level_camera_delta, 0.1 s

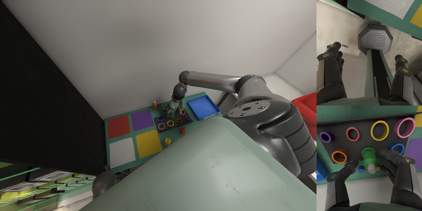R 106 723 452, -9 100 -1, -95 -9 -31, 53, tips 0 -36 145, 23 35 146, 0 35 147, -23 35 146. L -184 703 2, 0 100 0, 83 0 55, 126, tips 0 76 145, 23 -74 147, 0 -74 147, -23 -74 147. Base. Camera 805, 0 82 58, 100 0 0

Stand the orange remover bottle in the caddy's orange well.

R500491500500500500501t500500500i500500500m500499500r500500500 L500500500500500500500
